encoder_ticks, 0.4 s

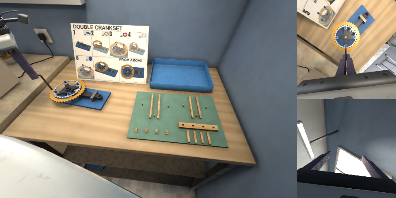R joints 167 -6 147 9 88 57 -125, 385 -15 1883, 63 71 32, 44 2 -90, 128. L joints 91 89 -77 77 -94 104 -40, 356 633 1033, 0 1 -100, -47 -88 -1, 5. Torso joints 391. Base. Head 22 48. Camera 143 30 1359, 62 26 -74, 38 -92 0
3950,1975,3725,2146,3053,2700,629,128,3082,3061,1176,2928,983,3229,1591,5,391,0,0,2048,2303,2593

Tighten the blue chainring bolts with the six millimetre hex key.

3950,1975,3725,2146,3053,2700,629,128,3074,3054,1172,2926,986,3217,1596,1,391,0,0,2048,2303,2593
